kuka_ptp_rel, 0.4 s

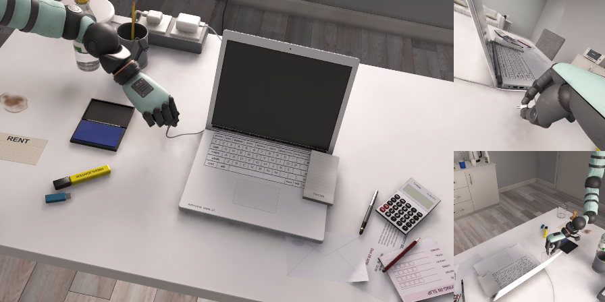R joints -12 -4 75 49 -25 34, 424 -103 769, 33 -10 -94, 50 -83 26, 0, tips 15 37 124, 21 55 125, 5 45 65, -12 42 58, -28 40 52. Torso joints 396. Base. Camera 274 -936 1628, 23 63 -74, 97 -22 11

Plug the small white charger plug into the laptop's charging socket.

PTP_REL {A1 -0.76, A2 4.22, A3 -3.23, A4 5.45, A5 -6.98, A6 11.62}
